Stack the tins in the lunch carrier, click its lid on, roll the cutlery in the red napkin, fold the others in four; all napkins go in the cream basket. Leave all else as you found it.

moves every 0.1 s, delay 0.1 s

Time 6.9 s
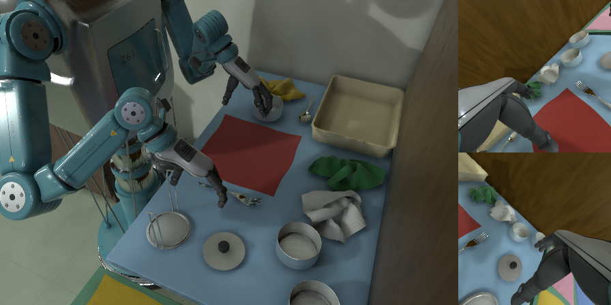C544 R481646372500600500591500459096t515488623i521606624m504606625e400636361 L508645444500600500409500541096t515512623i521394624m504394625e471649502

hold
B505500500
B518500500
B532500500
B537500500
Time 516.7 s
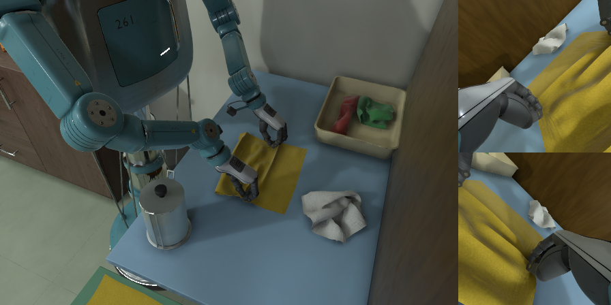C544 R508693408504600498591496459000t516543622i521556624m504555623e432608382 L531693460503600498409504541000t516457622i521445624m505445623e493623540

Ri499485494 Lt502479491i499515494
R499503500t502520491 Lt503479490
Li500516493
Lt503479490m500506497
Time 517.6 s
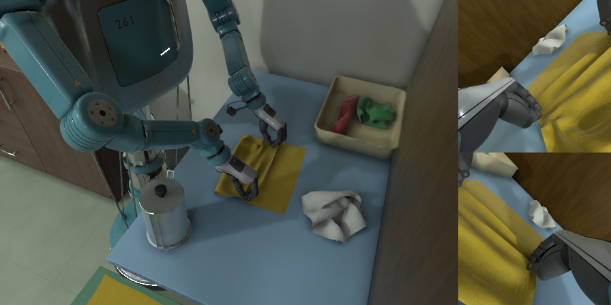C544 R508693408504600498591496459000t516544622i520556624m504554623e432608382 L531693460503600498409504541000t514456622i519445624m504446623e493623539

R499500500501499500500 L500500502500501501500
R500497499 L501497502499502501500
R500493499502498500500m500496499 L501493501499502501500
R500490499502497500500 L500490501499502501500
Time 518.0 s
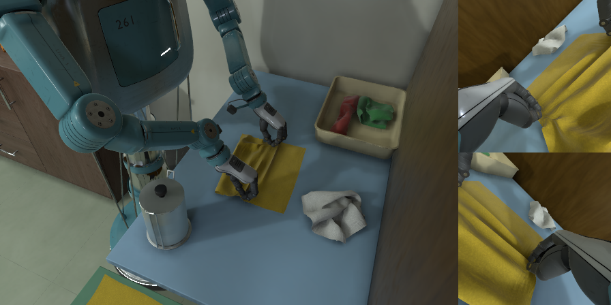C544 R507692408504600500592497461000t516544622i521556624m504553622e432608380 L531692460502600497410503543000t514456622i519445624m504446623e494622541

R500489499502497499500 L500488500498503501500
R501488499502498499500 L501488500
R501486499502498500500 L502486500499502501500
R501484498501498500500t502521490 L502483499499502500500
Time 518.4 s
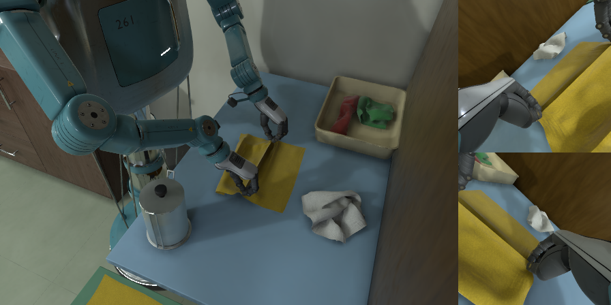C544 R508686408504600503593497464000t516544622i521556624m504552623e430605376 L531686460501600495411503546000t514456622i519445624m504446623e496620544

R501481497 L502480497
R502477496500500499500m500497498e500487487 L502477497499501500500
R502474495i498483493e501485486 L502474496
R502473495500500499500e500486487 L502473495499500499500
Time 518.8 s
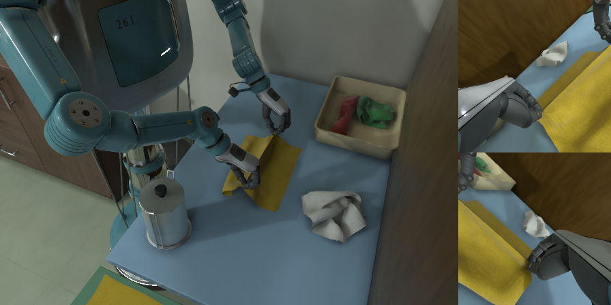C544 R508677406506600503594496465000t515545622i521556624m504550622e430600370 L532676459501600493412504547000t514456622i519445624m504446623e499617546

R502473495e499486488 L503473495
R502473495500500499500t504520490e499486489 L502473495500500499500
R503474492499500499500e499486490 L503475494500500499500
R505477490499500499500m501498500e499487491 L505477491499500499500
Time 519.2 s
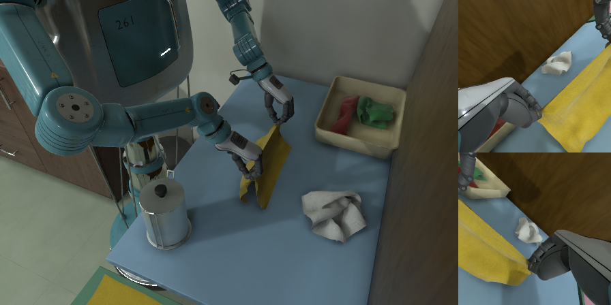C544 R509666404507600503593494465000t514545622i518556624m504550621e430595367 L533666457503600493412506547000t514456622i519445624m504446623e502616546

R507481486500500499500e499488491 L507480486499500498500
R509485482500500498500e498489492 L509485482
R510487479499500498500e498489493 L510488479499500498500
R511488478499500498500t504520490e498490493 L511488478
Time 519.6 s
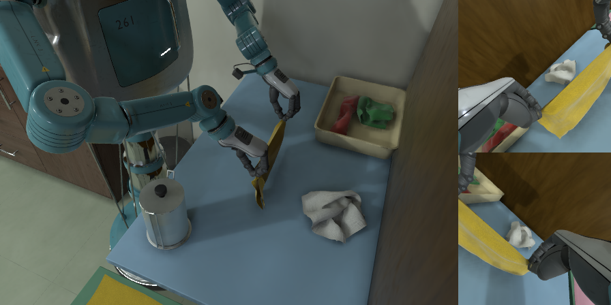C544 R513658396510600502593492465000t514545622i518556624m505549622e429589362 L537658449505599491412509547000t514456622i519445624m504446623e505617538

R511490477499500498500e498491494 L511489478499500498500
R512490477499500498500e498490494 L511489477499499498500
R511490478499500498500 L511490478499499498500
R510492478499501498500 L510492479499500498500
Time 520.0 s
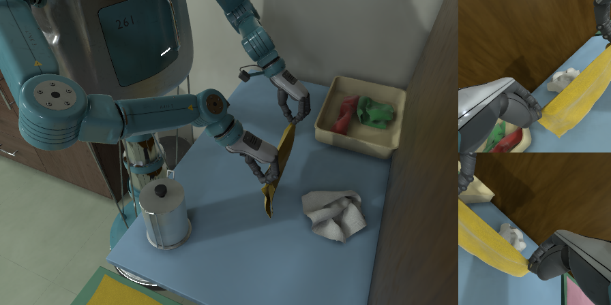C544 R518654388512599501593489465000t514545622i518556624m505549622e429586360 L541654441508599490412511546000t514456622i519445624m504446623e507619531

R509495480 L509495481
R507498484500500499500 L508499484
R506501487 L506501487499500499500
R504503489 L504503489
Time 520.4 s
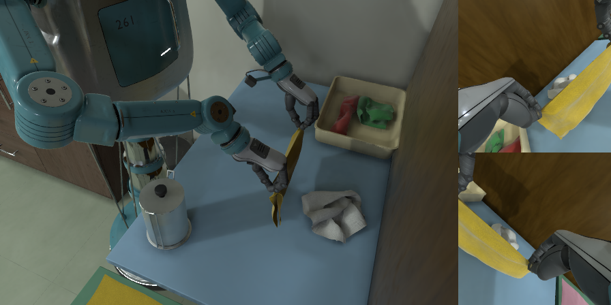C544 R521652380514599500593487465000t514545622i518556624m505549622e429584359 L545652433509599490412513546000t514456622i519445624m504446623e509619522

R503503492 L503504492
R502503495 L502503495
R501502498
hold
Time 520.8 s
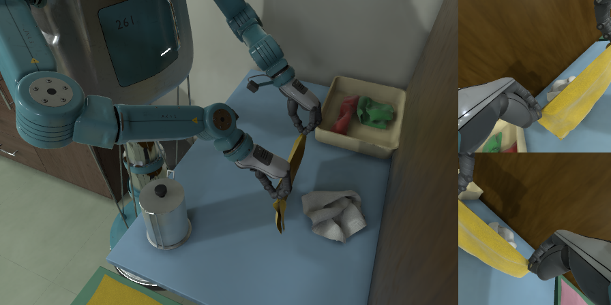C544 R523653377514599500593487465000t514545622i518556624m505549622e429584359 L546653430510599489412514546000t514456622i519445624m504446623e509620519

L500500500
hold
hold
hold
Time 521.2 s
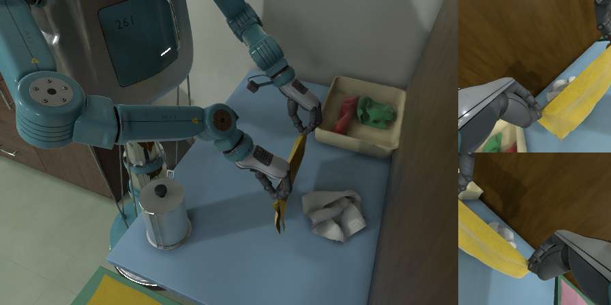C544 R522653377514599500593487465000t514545622i518556624m505549622e429584359 L546653430510599489412514546000t514456622i519445624m504446623e509620519

hold
hold
hold
hold
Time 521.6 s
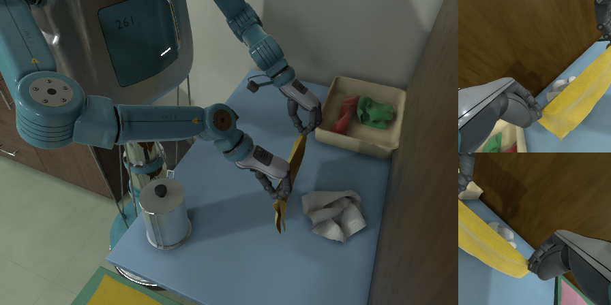C544 R522653377514599500593487465000t514545622i518556624m505549622e429584359 L546653430510599489412514546000t514456622i519445624m504446623e509620519

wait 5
R502501500 L502501500
R504502500499500500500 L504502500
R507502500 L508502500
R510503500498500500500 L510503500
R512504501498500500500 L512504500
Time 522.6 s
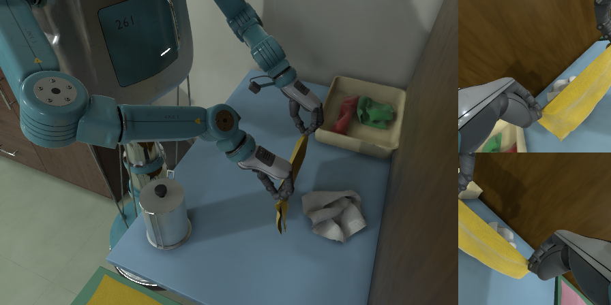C544 R524654377514599499593487465000t514545622i518556624m505549622e430584361 L548654430510599489412514546000t514456622i519445624m504446623e510620519

R512504501498500500500 L512504500
R511504501498500500500 L511504501
R508505501498501500500 L508505501e505497501
R503507502e507501506 L503507502
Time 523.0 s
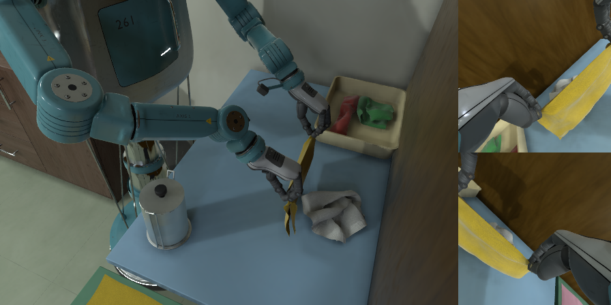C544 R529656377514599497593486465000t514545622i518556624m505549622e435585364 L553656430510599489412514546000t514456622i519445624m504446623e511619518

R498508503499501500500e503502503 L498508502
R495509503499502500500 L493509503
R492510504500503500500 L491510504
R492509504500503500500 L492510504
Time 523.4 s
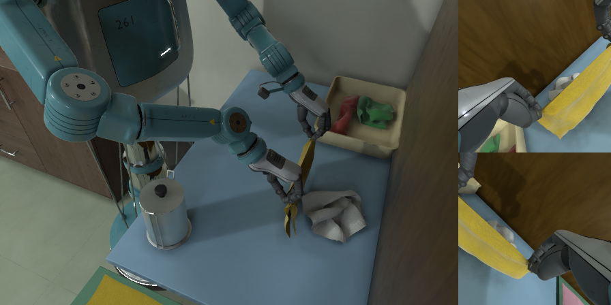C544 R529659378513599495592486464000t514545622i518556624m505549622e436587366 L553659431510599489412514546000t514456622i519445624m504446623e511619519

R491510503500502500500 L492510503
R491511504500502501500 L491510504
R491510504500503501500 L491510504501500501500
R489511505501503501500 L490511505
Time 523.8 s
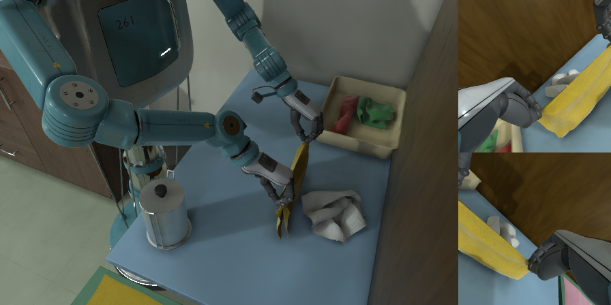C544 R525663380513599494591486460000t514545622i518556624m505549622e434590367 L549663432510599489412514546000t514456622i519445624m504446623e508620521

R488512505501504501500 L488512506
R487512506500504501500 L486512506500500501500
R486513507500504501500 L486513506501500502500
R486513506501504501500 L487513506
